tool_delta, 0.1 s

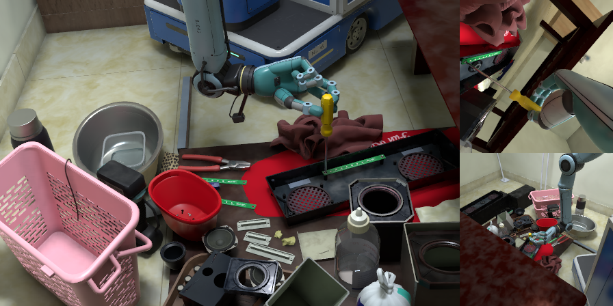R 116 777 1034, 56 -1 -83, 83 1 56, 17, tips 18 38 148, 28 74 149, 8 73 149, -12 51 66, -26 49 61. Camera 1002, -6 65 76, 100 10 0

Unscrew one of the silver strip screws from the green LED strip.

R501501499524500499485t505530488i497482493m499486493r500500500l501499501
